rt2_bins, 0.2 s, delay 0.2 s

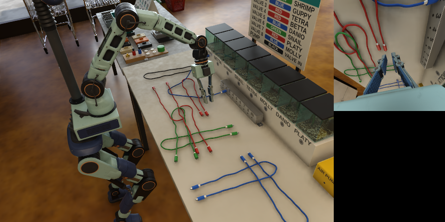R 542 -162 93, 1 -34 -94, 100 2 1, 19. Base. Camera 72 -1158 929, 19 75 -63, 94 -33 -10

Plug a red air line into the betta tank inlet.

0 127 125 118 128 128 126 221 128 128 128
